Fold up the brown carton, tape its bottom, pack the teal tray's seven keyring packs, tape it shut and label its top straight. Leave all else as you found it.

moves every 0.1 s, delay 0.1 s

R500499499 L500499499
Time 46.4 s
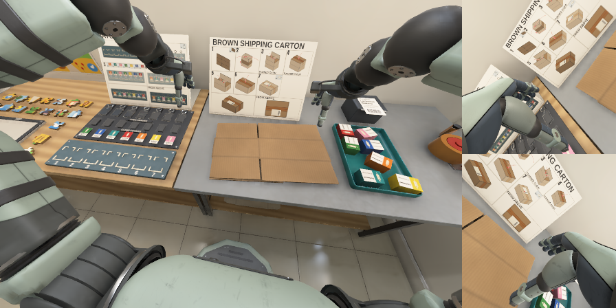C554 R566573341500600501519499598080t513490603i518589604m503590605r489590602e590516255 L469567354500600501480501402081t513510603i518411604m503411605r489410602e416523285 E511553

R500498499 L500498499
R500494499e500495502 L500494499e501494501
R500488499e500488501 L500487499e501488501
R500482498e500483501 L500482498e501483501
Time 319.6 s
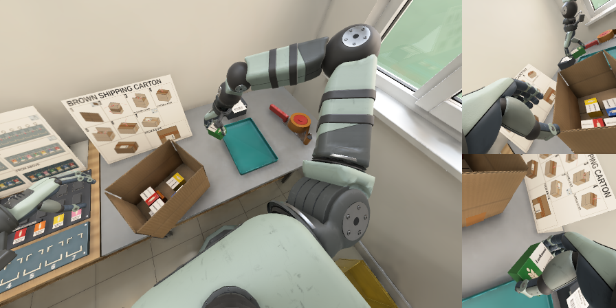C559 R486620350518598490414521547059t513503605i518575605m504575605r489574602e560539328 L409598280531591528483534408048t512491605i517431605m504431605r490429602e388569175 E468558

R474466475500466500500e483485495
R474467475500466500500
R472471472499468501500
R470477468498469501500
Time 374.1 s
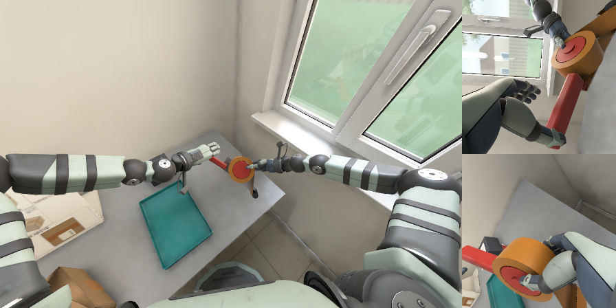C550 R520633346402508483494574567045t512513605i518569605m503573605r489574602e610578288 L481616347510573568413539471075t513504604i518417605m503417605r490416603e403550279 E493549

hold
hold
L500508503500499499500
L500517508501498497500
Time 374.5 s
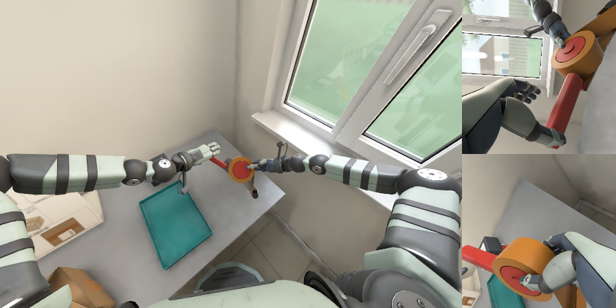C550 R520633346402507483494575566045t512513605i518569605m503573605r489574602e610578288 L481616347510573568413539471075t513504604i518417605m503417605r490417603e402550279 E493549

L500521511501497497500
L500520512501497497500e503523511
L501518512
L501516513
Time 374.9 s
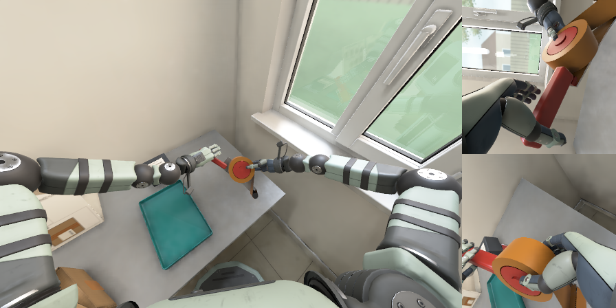C550 R520633346402507483494575566045t512513605i518569605m503573605r489574602e610578288 L481624352510572569416543468075t513504604i518417605m503417605r490416603e404559283 E493549

L502515514
L502515513
L501509508
R499498499
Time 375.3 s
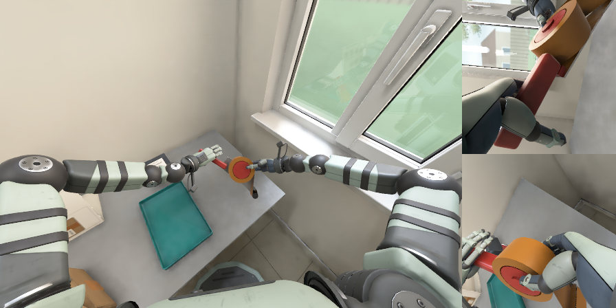C550 R520633346402507483494575566045t512513605i518569605m503573605r489574602e610578288 L482632359511572569416543468075t513504604i518417605m503417605r490416603e409565288 E493549

hold
L499499498
hold
hold
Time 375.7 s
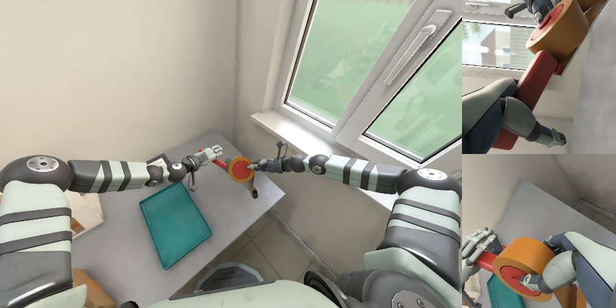C550 R520633346402507483494575566045t512513605i518569605m503573605r489574602e610578288 L482632359511572569416544468075t513504604i518417605m503417605r490416603e409565288 E493549

Lt516486500i500510501m500513500r500511500
Lt519486499i500518501m500515500r499518501
Lt518489499i502512502m499512502r497517501
Lt514495497i501509501m500517496r498517498
Lt513498497i502508501m501517495r500517497
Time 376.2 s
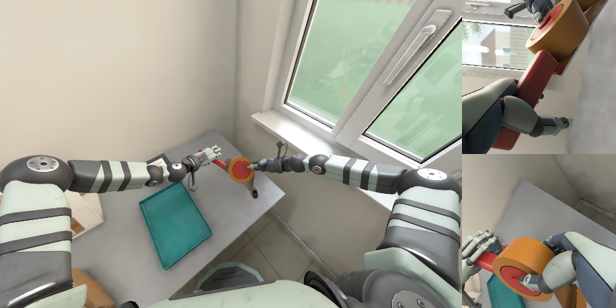C550 R520633346402507483494575566045t512513605i518569605m503573605r489574602e610578288 L482633359510572569416543468049t530492604i518431607m503430606r489432604e409565288 E493549

Lt512499497i502508501m501516495r502516495
Lt512499496i501508501m501515493r502515494
Lt512499495i499508500m500514491r502515493
Lt512499495i497511499m500513491r502514492
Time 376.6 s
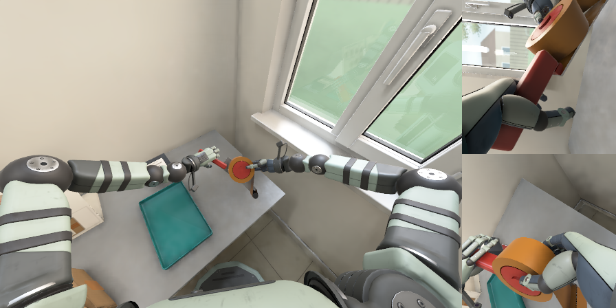C550 R520633346402507483494575566045t512513605i518569605m503573605r489574602e610578288 L482633359510572569416543468031t548490599i521440608m504453598r489454597e409565288 E493549

Lt512499495m500512490r502513491
Lt511498494m500511489r502512490
Lt511497493m500510488r501511489
Lt510497493m501508488r501509488
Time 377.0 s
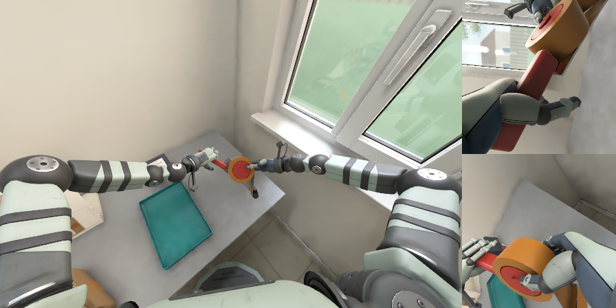C550 R520633346402507483494575566045t512513605i518569605m503573605r489574602e610578288 L482633359510572569416543468018t561489594i518449607m504467587r492469588e409565288 E493549

Lt510497493m501507488r501508487
Lt509497492m500504489r501505489
Lt508497492m500502491r501503491
Lt507497493m500502490r500501493
